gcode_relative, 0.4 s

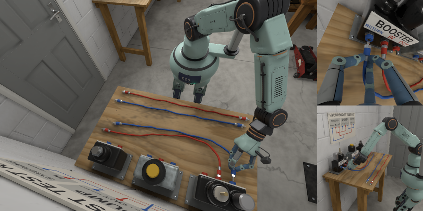R 582 271 951, 70 -26 -66, -26 -96 10, 4, tips 0 -21 145, 5 0 148, -4 1 148. Base. Camera 740 57 1631, -45 -22 -86, -29 95 -8

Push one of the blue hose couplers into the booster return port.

G91 G1 X8.3 Y-0.9 Z-0.3 A0.0 B0.0 C0.0 S34.0
